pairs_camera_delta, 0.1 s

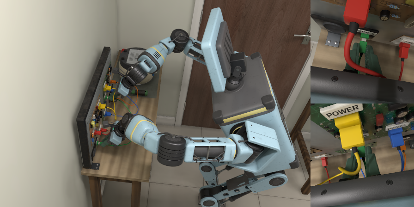R -220 -34 1566, -67 51 55, 9 -67 74, 13. L -245 187 1466, -67 50 55, 8 -68 73, 13. Base. Camera 1248, 7 -73 -68

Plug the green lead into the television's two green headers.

R: position x=-11 y=-2 z=+1 rotation rx=-0.1 ry=+0.0 rz=+0.1 grip=-13 | L: position x=-12 y=-2 z=+0 rotation rx=+0.1 ry=+0.0 rz=+0.1 grip=-13 | base forward=+0 left=+0 turn_left=+0.0
